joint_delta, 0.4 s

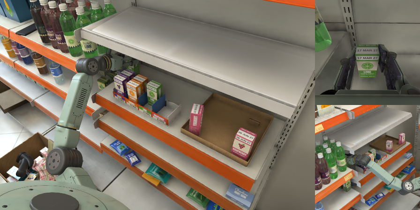R joints -55 93 51 65 84 56 18, 966 181 871, 87 -40 -30, -42 -91 0, 51. Torso joints 278. Base. Camera 70 -172 1417, 72 19 -67, 22 -97 -4

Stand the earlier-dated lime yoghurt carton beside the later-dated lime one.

R480500494527502496482498 B500500500
